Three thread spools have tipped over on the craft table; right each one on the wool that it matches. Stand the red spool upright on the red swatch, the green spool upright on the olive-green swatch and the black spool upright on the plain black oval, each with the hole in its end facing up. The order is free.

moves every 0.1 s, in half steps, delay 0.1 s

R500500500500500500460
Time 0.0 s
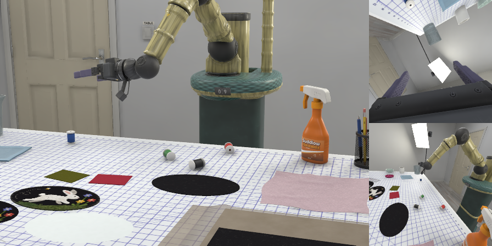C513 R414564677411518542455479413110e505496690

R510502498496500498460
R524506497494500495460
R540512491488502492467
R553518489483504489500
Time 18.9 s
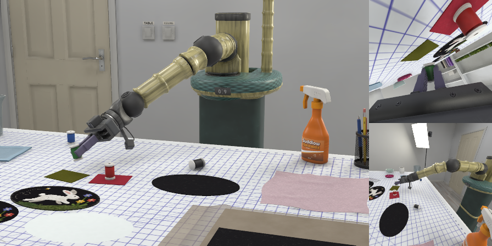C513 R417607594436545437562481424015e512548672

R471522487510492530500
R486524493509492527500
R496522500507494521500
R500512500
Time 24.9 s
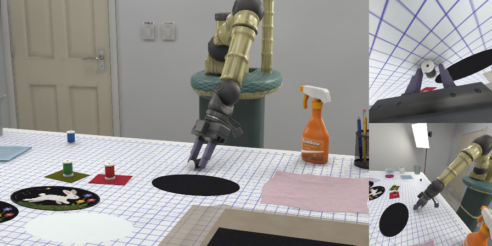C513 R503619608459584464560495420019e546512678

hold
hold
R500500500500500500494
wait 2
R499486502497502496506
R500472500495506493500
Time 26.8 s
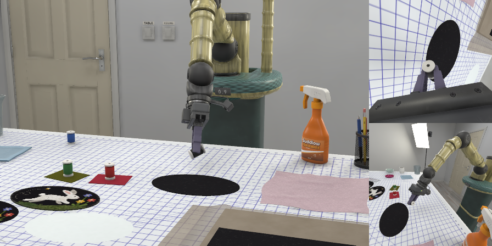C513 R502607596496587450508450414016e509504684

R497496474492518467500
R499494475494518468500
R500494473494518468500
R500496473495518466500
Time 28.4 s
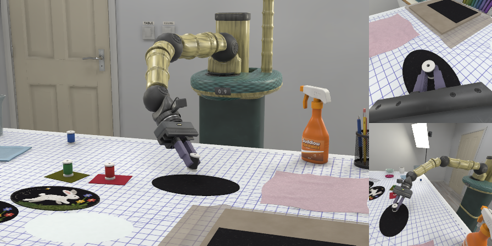C513 R501610574547561436427486433016e481545684

R501518498503508472500
R500516500504506479500
R500508500502504487500
hold
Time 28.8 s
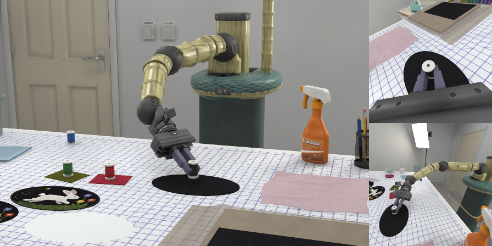C513 R502613573553554435422500437016e481553684

R499500502
hold
R502502501
R502510501
R502520501
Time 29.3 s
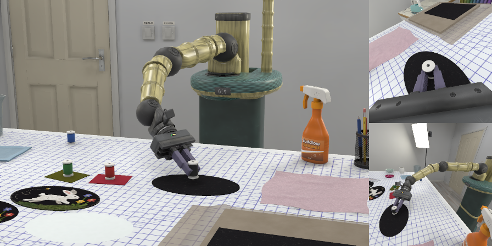C513 R502613573553554435422500437016e481554684

R500522500
R498516499
R500508500
R502504501500500500527
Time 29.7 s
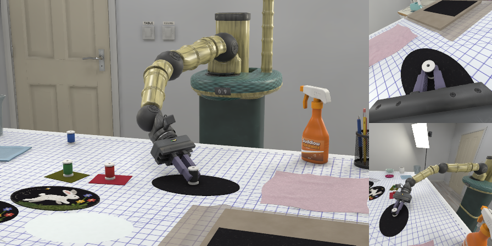C513 R501618573553554435422500437016e482557684

hold
hold
hold
hold
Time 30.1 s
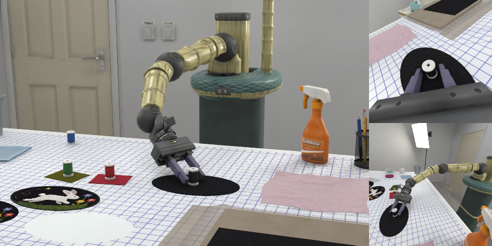C513 R502618573553554435422500437043e482558684

hold
R494488508
R487476518501500503500
R478464527504500504500
R476454530508500506500
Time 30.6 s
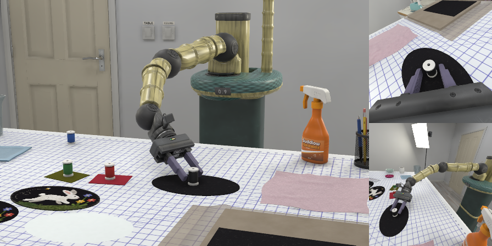C513 R500615576552555435422500437043e477551687

R474442534512500511500
R473432536518500513500
R475432532518500513500
R479438528514500512500
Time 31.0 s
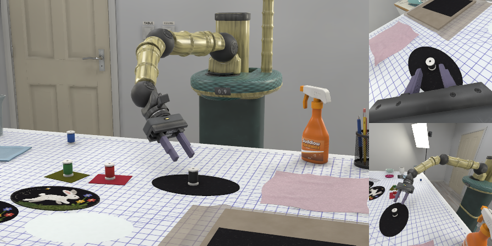C513 R493601583547566441422500437043e475531690

R485452521512498508500
R487464516510498507500
R494480508
R499492502502500501500
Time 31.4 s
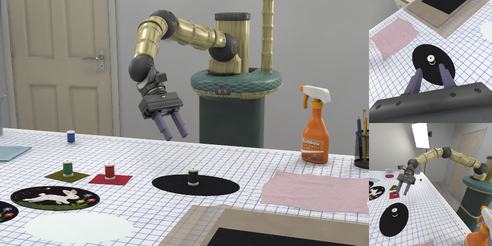C513 R490592587543573447422500437043e477522691

hold
hold
hold
hold
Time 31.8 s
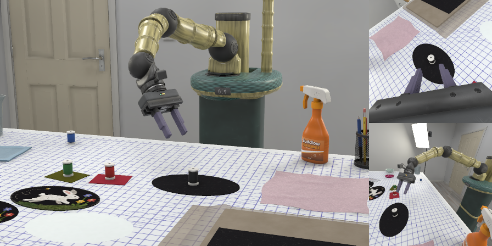C513 R490592588543573447422500437043e477522691

hold
hold
hold
hold
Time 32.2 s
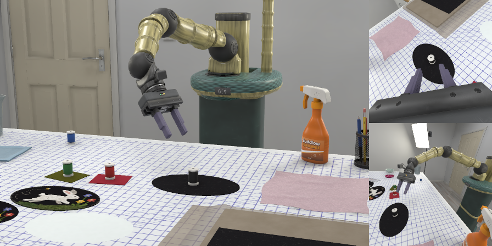C513 R490592588543573447422500437043e477522691

done
